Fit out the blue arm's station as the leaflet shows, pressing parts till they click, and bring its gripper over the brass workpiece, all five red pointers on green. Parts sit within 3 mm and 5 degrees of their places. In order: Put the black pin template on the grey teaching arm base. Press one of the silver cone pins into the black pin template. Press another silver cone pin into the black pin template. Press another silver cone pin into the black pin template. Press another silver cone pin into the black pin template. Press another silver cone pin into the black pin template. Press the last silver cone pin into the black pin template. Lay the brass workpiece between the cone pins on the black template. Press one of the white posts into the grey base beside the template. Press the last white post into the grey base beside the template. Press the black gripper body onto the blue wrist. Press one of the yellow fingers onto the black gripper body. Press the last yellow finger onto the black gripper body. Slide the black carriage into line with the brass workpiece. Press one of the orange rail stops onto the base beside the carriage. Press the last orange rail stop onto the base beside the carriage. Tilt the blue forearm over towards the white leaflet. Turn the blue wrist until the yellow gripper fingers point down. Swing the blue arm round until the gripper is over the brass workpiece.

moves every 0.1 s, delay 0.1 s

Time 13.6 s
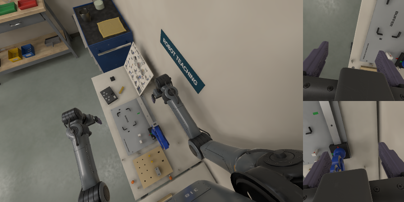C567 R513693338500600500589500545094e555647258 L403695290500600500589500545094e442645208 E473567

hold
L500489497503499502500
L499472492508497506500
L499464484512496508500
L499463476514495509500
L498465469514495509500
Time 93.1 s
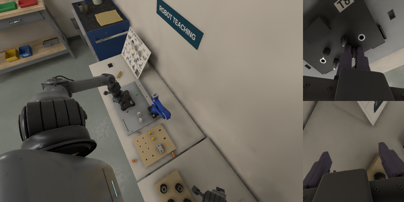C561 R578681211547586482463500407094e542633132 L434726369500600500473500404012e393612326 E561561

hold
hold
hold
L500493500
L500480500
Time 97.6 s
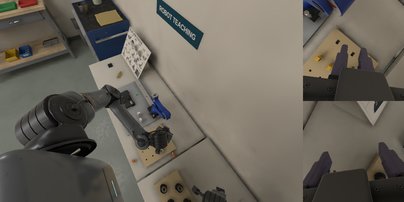C561 R578681211547586482463501407094e542633132 L522695302526587543586500449024e442631329 E561561

L506505505501492499500e505501498
L509507509502489498500e507501498
L511509513502485497500e510503496
L512511514502482496500e513505494
L513511516503479495500e516504493
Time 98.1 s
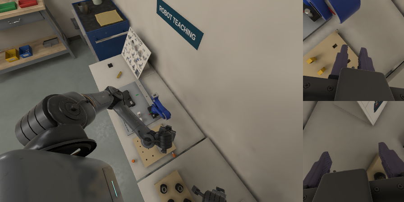C561 R578681211547586482463500407094e542633132 L526699307519585550595497468024e446632327 E561561

L513510519504477495500e517504493
L513509520505476494500e518504492
L512508520506476493500e519503492
L511507521507476493500e518502491
L509505520507477493500e517502491
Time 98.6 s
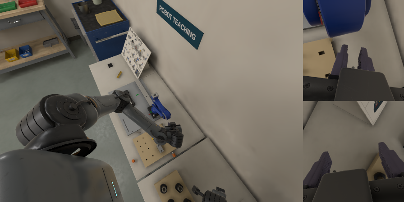C561 R578681211547586482463500407094e542633132 L533704317503578563599487511024e456634323 E561561

L507503517507479493500e517501492
L505502515507481493500e515500493
L504501513507484494500e512500494
L502500510506488495500
L502499507504492496500
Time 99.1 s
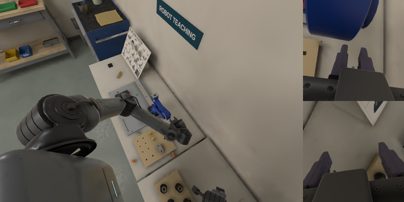C561 R578681211547586482463500407094e542633132 L536706326488569571586472542024e464635319 E561561

L501500504502495498500
hold
hold
hold
L490508494497500506500
L481517489494500511500
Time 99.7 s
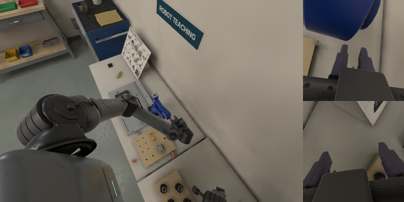C561 R578681211547586482463500407094e542633132 L536705327485567572583469546024e467635318 E561561

L477520486492501513500
L477519487492500513500
L478519488493500513500
L479518488493500513500
L487511492495500508500
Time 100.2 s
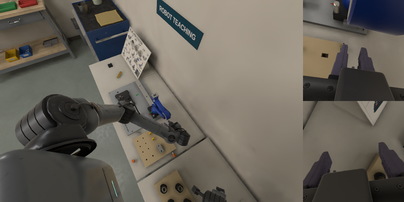C561 R578681211547586482463500407094e542633132 L526714321471571564587492548024e463641310 E561561

hold
hold
hold
hold
L495511510502500503500
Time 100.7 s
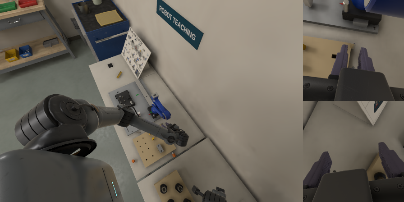C561 R578681211547586482463501407094e542633132 L522718319464571560587503548024e462642307 E561561

L490521519503500505500
L490520517
L493514512
L496507507
L498502502
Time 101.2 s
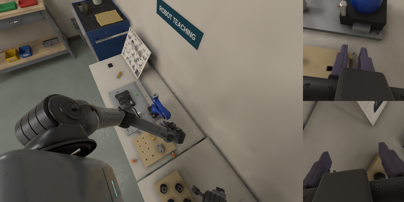C561 R578681211547586482463500407094e542633132 L518726325461568562587506549024e463642306 E561561

hold
L500500500
L500500500500500500476
hold
L500500500
hold
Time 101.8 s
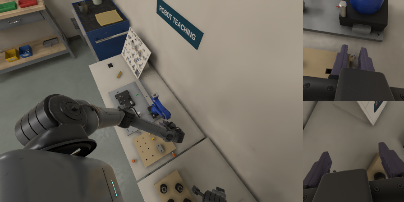C561 R578681211547586482463501407094e542633132 L517727326461568562587506549024e463642306 E561561

hold
hold
L500498500
L500490500
L499483499499501500500
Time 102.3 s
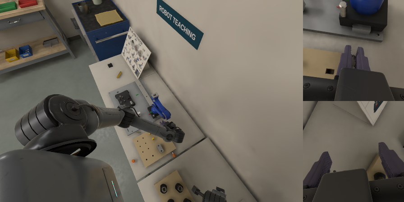C561 R578681211547586482463500407094e542633132 L517726326461568562587506549011e463642306 E561561

L491486495496506499500
L483492490492511499500
L478494487491513498500
L479494486491514497500
L481494487491514498500
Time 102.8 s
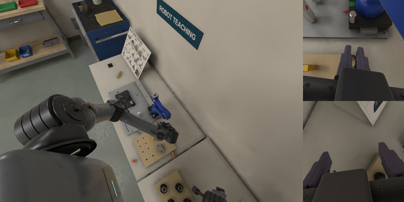C561 R578681211547586482463500407094e542633132 L510720322474576559594508532011e449641314 E561561

L482493488492514498500
L489491492493513497500
L495490497494511498500
L488483506498505499500
L476477515501498500500e471487511
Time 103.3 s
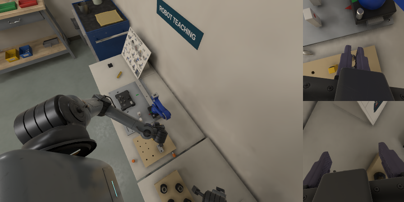C561 R578681211547586482463501407094e542633132 L503715318490585553599506509011e431637320 E561561

L466477525502494500500e466484510
L462482530503494501500e465481509
L462487533504494501500e467479509
L463489535503494500500e468480506
L462491535503494500500e468481503
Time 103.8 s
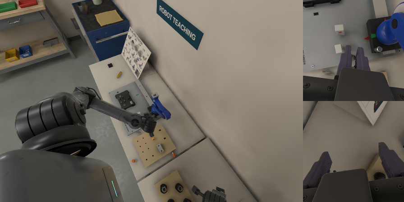C561 R578681211547586482463501407094e542633132 L484704333485582555598506519011e413628325 E561561

L461493535504494501500
L462494536504494501500
L464495537503494500500
L463497536503495500500
L462498536504495500500
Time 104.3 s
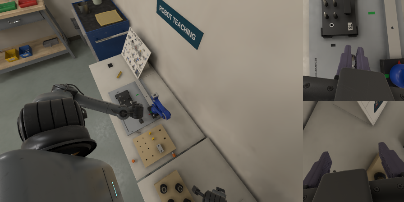C561 R578681211547586482463501407094e542633132 L464701353478579557595505530011e396619323 E561561

L463499537504494500500
L463501537504494501500
L464504536504495500500
L464507536504495500500e491500487
L464511536504494500500
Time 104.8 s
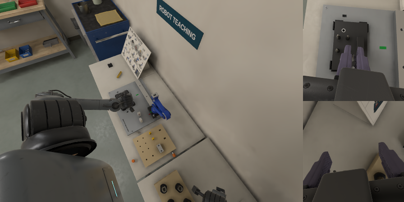C561 R578681211547586482463501407094e542633132 L443701373472575560592503540011e385617312 E561561

L467516535504495500500
L473526528504495500500
L480532520504495500500
L490529510
L498521502
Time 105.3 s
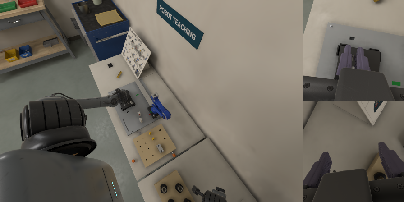C561 R578681211547586482463501407094e542633132 L428714388465570562587500549011e388622310 E561561

L501511499
hold
hold
hold
L500504499
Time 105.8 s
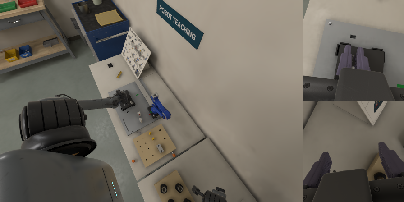C561 R578681211547586482463500407094e542633132 L428718388466570562587500549011e391624310 E561561

L500506499
L500505499
L500504500
L500505500
L500504500
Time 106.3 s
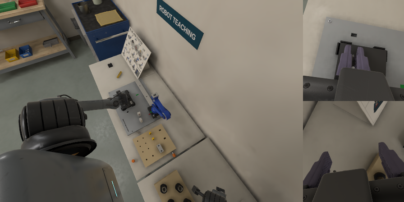C561 R578681211547586482463500407094e542633132 L428720388465570562587500549011e392625310 E561561

L500503499
hold
hold
L500501500499499500500
hold
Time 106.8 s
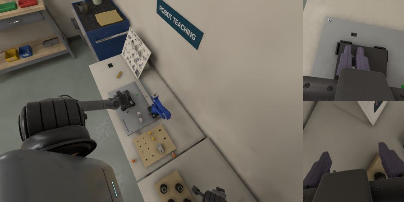C561 R578681211547586482463501407094e542633132 L428721388465570562587500549011e393626310 E561561

hold
L500504499
L500506499
L500508499
L500509499e504501503
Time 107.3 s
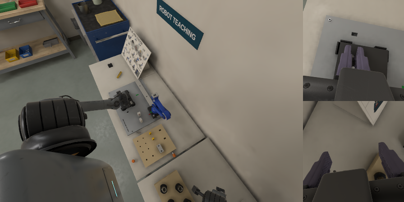C561 R578681211547586482463501407094e542633131 L428722388465570562587500550011e393626310 E561561

Le503501503
hold
L500502499
L500500499
hold
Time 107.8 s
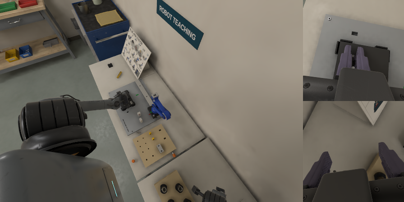C561 R578681211547586482463501407094e542633132 L428723388465570562587500549011e394626311 E561561

hold
hold
hold
L501500499500500500511
hold
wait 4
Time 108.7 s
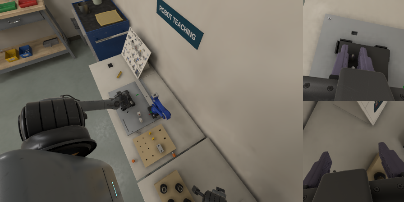C561 R578681211547586482463500407094e542633132 L428723388465570562587500549022e394626311 E561561

L500495498
L503485494
L506478491497503501500
L507476489492508504500
L509477485489512506500
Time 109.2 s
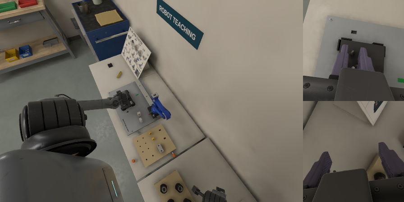C561 R578681211547586482463501407094e542633132 L430716385466572560589503546022e390624310 E561561

L512481480488513507500
L514485477488513506500
L516488475489514506500
L516491474489514506500
L517493474488514505500
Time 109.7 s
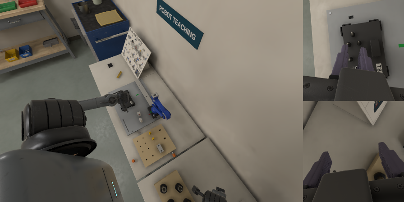C561 R578681211547586482463500407094e542633132 L437707373471581552596522519022e384622303 E561561

L517495473488514504500
L517497472489514504500
L517498473490515504500
L518499473490515504500
L517500472490515504500
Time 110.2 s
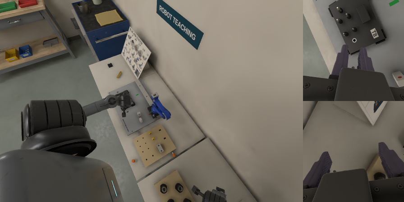C561 R578681211547586482463500407094e542633132 L445705359477588542595530490022e386628291 E561561

L518500472490516503500
L518501473490516502500
L517503472490516502500
L518503472490516502500
L518504472491516501500
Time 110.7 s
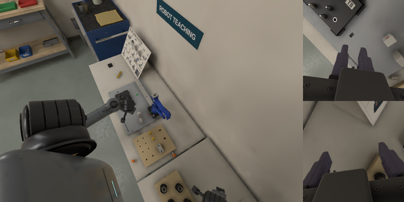C561 R578681211547586482463500407094e542633132 L456705342484594530583529453022e394637277 E561561

L518505472491516501500
L517506473491516501500e523511481
L517507473491517500500e522510483
L517508473492517499500e518507484
L516510473492517499500e516506485
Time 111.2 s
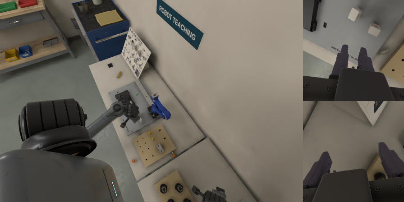C561 R578681211547586482463501407094e542633132 L466708327490598518563520425022e405643266 E561561

L516511474492517499500e514505489
L517513475492517499500
L516516476493517498500
L513520479493516497500
L508523485493516497500
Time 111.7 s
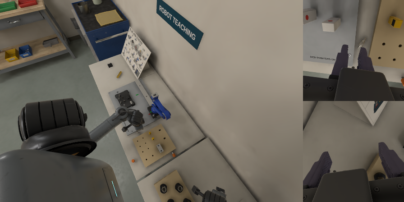C561 R578681211547586482463500407094e542633132 L474716313497600506536507407022e410645263 E561561

L506518491495512498500
L502508496
hold
hold
L500500501
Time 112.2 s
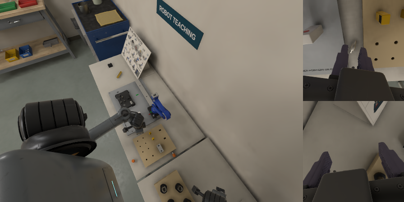C561 R578681211547586482463500407094e542633132 L476722310500600500523500403022e408645269 E561561

L500505500500501500495
L499513499
L497517499499501500500
L498516500
L500511500500500499500
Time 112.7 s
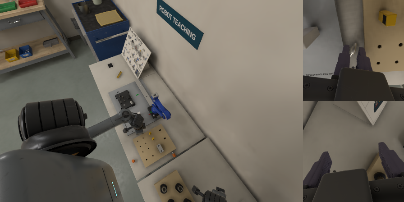C561 R578681211547586482463501407094e542633132 L476727310499600499522500402017e405644274 E561561

hold
hold
hold
hold
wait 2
L501501499500496500500
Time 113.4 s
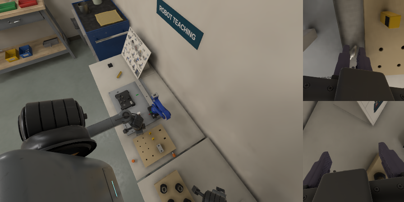C561 R578681211547586482463500407094e542633132 L476729310500600500522500402017e404643277 E561561

L502502499500492500500
L501504500500494500500
L500504500
L500505500
L500506500
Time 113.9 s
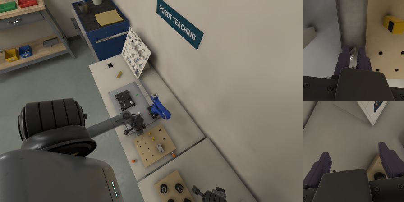C561 R578681211547586482463501407094e542633132 L476731309500600500529500404017e404643276 E561561

L500506500
L500505501
L500504500
hold
hold
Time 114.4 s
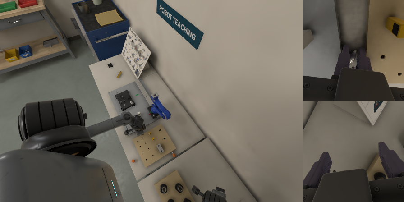C561 R578681211547586482463501407094e542633132 L476734309500600500529500404017e404643278 E561561

L500500500
hold
hold
L500500500500500500483
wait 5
L500498500
L500494500
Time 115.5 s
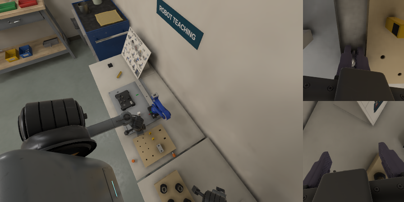C561 R578681211547586482463500407094e542633132 L476734309500600500529500404011e404643278 E561561

L500489500
L500484500
L500486500
L500493500
hold
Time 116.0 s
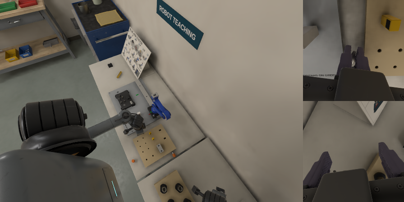C561 R578681211547586482463500407094e542633132 L476728309501600500529500404011e404643273 E561561

L500500500
hold
L500498500502499497500
L499494501506497492500
L496491501509497487500
